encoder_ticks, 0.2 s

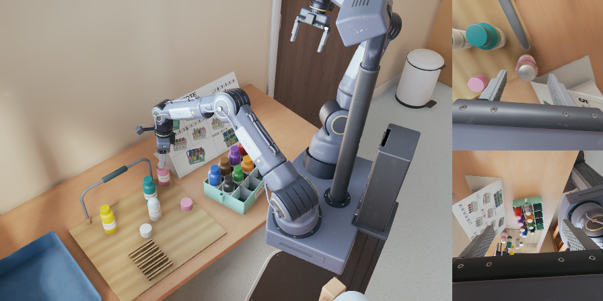R joints -27 -10 -59 81 -4 101 -112, 279 -443 470, 8 38 -92, -98 21 0, 110. L joints -32 71 -39 59 12 56 46, 636 75 157, 12 9 -99, 61 -79 0, 66. Torso joints 592. Base. Camera -168 1067 1412, 33 -63 -70, -89 -46 0
1743,1935,1374,2973,1998,3196,773,110,1686,2857,1605,2718,2190,2684,2575,66,592,0,0,2048

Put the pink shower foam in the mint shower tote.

1743,1935,1374,2973,1998,3196,773,110,1701,2886,1614,2717,2193,2654,2575,66,592,0,0,2048
